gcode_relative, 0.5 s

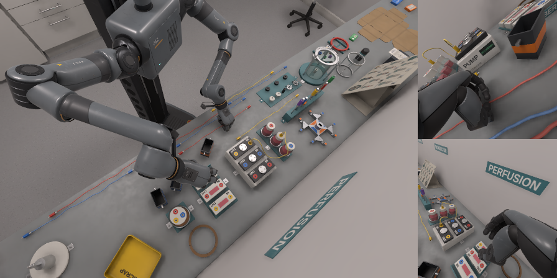R 520 -411 1126, 0 37 -93, 100 1 1, 32, tips 17 23 124, 26 71 125, 6 71 124, -13 40 67. L 474 -51 779, 0 0 -100, -92 38 0, 0, tips 17 -34 107, 25 -54 109, 6 -44 75, -13 -40 67. Base. Camera 580 -574 1780, -13 38 -92, 89 45 6

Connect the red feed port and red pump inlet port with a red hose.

T1 G91 G1 X0.7 Y0.4 Z-0.1 A0.0 B0.0 C0.0 S31.9
T2 G91 G1 X-0.6 Y0.6 Z4.0
T2 M100 (thumb) 0.1 -4.3 -0.2
T2 M100 (index) -0.6 5.0 -1.2
